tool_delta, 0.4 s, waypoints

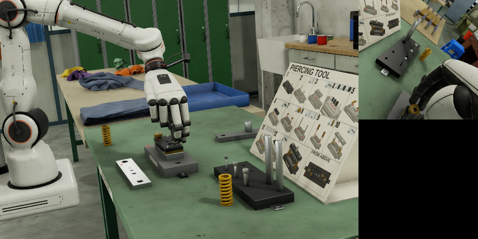R -39 370 1293, 0 100 1, 31 1 -95, 16, tips 22 47 177, 34 85 178, 9 84 178, -15 61 79, -31 59 72. Base. Camera 469, -2 24 97, 100 9 0

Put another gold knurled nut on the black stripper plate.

R500499505500499500504t500498500i500502500m500502500r500500500l501499501 B500500500
